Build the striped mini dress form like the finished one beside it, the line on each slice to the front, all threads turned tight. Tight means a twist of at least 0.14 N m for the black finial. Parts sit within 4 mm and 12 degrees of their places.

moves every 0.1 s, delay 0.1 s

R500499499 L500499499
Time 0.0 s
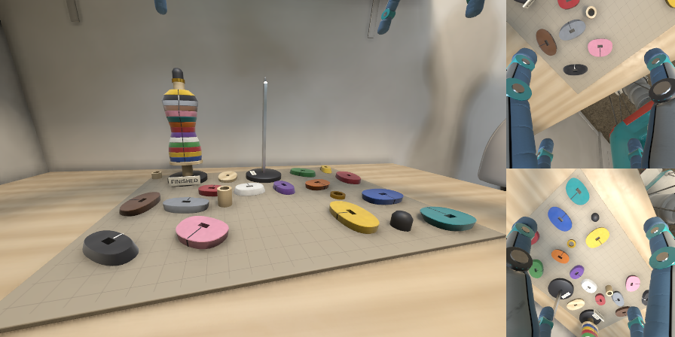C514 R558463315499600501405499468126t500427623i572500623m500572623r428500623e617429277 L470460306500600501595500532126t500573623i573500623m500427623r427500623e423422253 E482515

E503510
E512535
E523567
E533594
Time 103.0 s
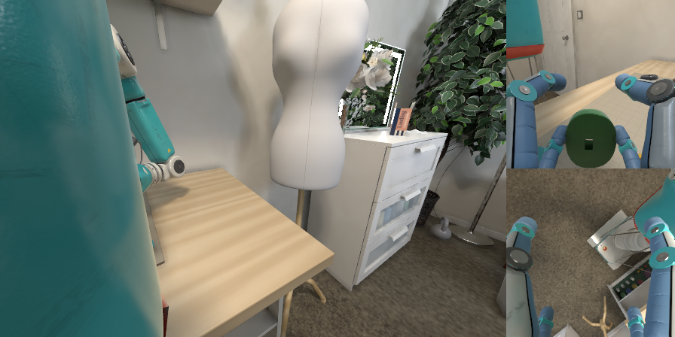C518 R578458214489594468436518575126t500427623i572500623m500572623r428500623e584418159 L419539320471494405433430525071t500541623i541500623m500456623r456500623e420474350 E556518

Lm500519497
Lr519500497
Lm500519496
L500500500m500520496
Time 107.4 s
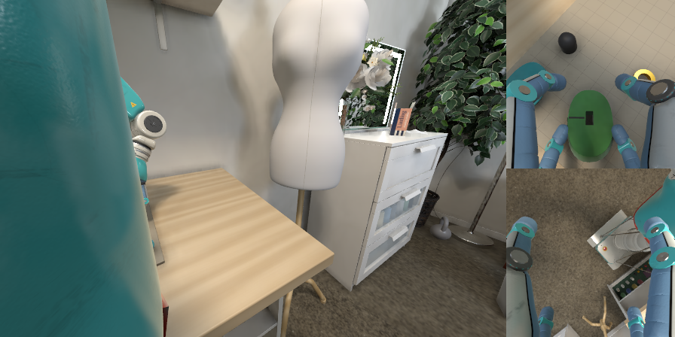C518 R578458214489594468436518575126t500427623i572500623m500572623r428500623e584418159 L421553327482579442416456467070t500541623i541500623m500458623r458500623e400452330 E556518

L499503498508500497500m500528493
L500503499507500497500
L500502500505500498500
L499500500
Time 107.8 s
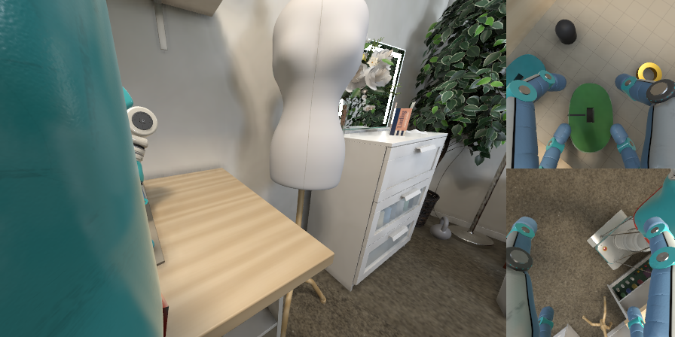C518 R578458214489594468436518575126t500427623i572500623m500572623r428500623e584418160 L421555327485586451415464462057t500541623i541500623m500470622r470500621e397450326 E556518

Lm500490503r490500503
Lm500478505r478500506
Lm500478505r477500506
hold
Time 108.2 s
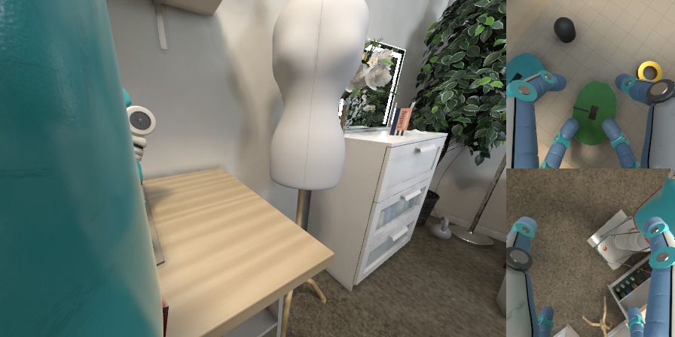C518 R578458214489594468436518575126t500427623i572500623m500572623r428500623e584418159 L421555327486586452414465462059t500541623i541500623m500468622r469500622e396450325 E556518

L500496500t500502500i503500501m500491501r491500501
L500486500t500511500i511500500m500486500r486500500
L501475500500501500500t500513500i513500500m500485500r485500500
L505471502501506500500
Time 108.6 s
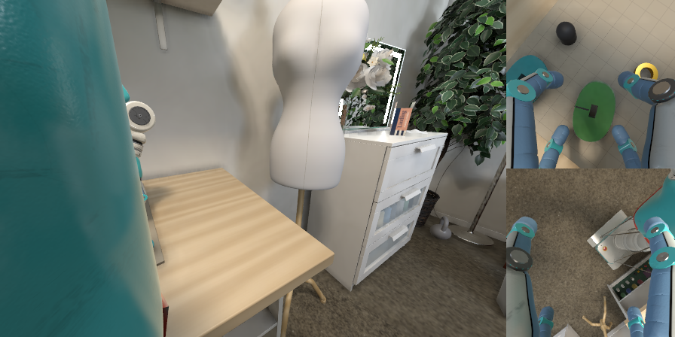C518 R578458214489594468436518575126t500427623i572500623m500572623r428500623e584418159 L421551327485586452414465462080t500547623i547500623m500453624r454500623e395449323 E556518

L511471506501513500500
L522471513501524499500e501503504
L532471518503533497500e505508513
L537474520506536495500i501500500e508508516
